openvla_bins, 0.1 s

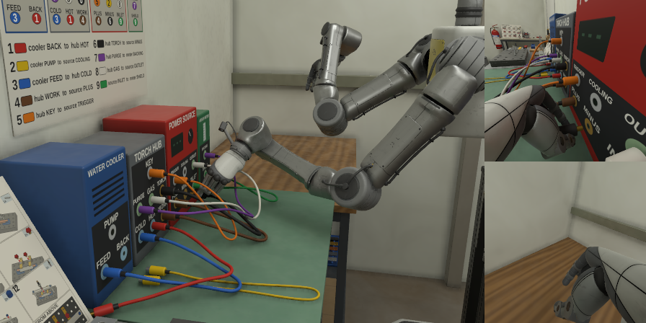R 263 -286 1832, -41 90 13, -21 -23 95, 18, tips 15 27 134, 16 75 136, 7 47 80, -11 43 71. L -115 89 1327, -57 74 36, 22 -28 93, 6, tips 16 -35 134, 17 -66 135, 7 -48 67, -11 -47 60. Base. Camera 507, 0 -96 -27

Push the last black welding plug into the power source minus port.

128 128 128 128 128 128 43 128 128 128 128 128 128 128 128 128 128 128 128 125 128 129 128 128 128 0 128 128 128 128 128 128 128 128 128 128 128 128 128 128 128
